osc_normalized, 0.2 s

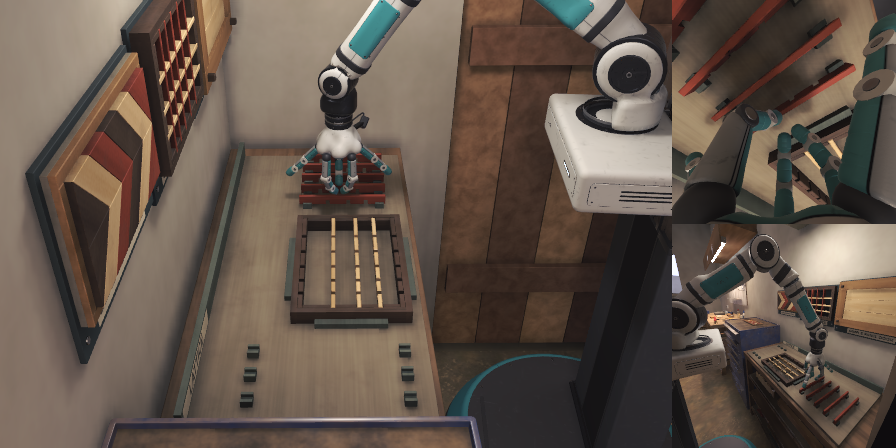R 588 -135 77, 0 0 -100, -10 99 0, 19, tips 0 -17 146, 112 -36 130, 10 14 147, -10 14 147, -112 -37 130. Base. Camera 464 1218 881, 8 -83 -56, -100 -9 -1

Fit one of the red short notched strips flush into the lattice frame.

[0.000, -0.026, -0.051, 0.000, 0.000, 0.000, 0.77, 0.000, 0.000, 0.000, 0.000, 0.000, 0.000, 0.000, 0.000, 0.000, 0.000, -0.007, 0.000, 0.000, 0.000, 0.000, 0.000, 0.000, 0.000]
